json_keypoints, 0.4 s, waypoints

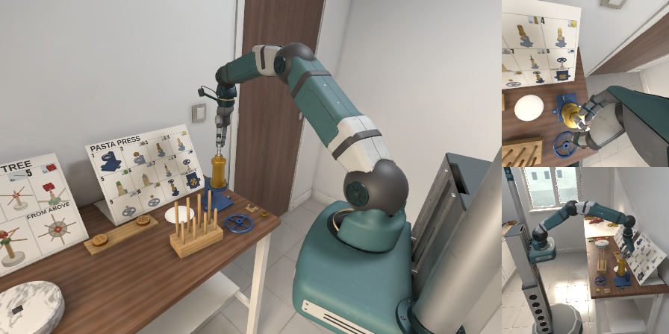R 608 -275 1143, -26 55 -80, 34 -72 -60, 33, tips 15 23 125, 24 71 126, 6 71 125. Base. Camera 78 519 1528, 39 -80 -45, -88 -47 8
{"arm": {"points": [638.2, -340.9, 1238.9, 598.7, -256.2, 1159.1, 616.4, -294.5, 1127.3], "thumb": [14.7, 22.9, 124.7], "index": [24.0, 70.7, 125.6], "middle": [6.4, 70.8, 125.2]}, "base": [0.0, 0.0, 0.000]}

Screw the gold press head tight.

{"arm": {"points": [679.4, -287.4, 1238.8, 587.8, -268.4, 1159.1, 628.9, -276.9, 1127.3], "thumb": [14.7, 23.0, 124.8], "index": [24.0, 70.9, 125.1], "middle": [6.4, 70.8, 125.1]}}
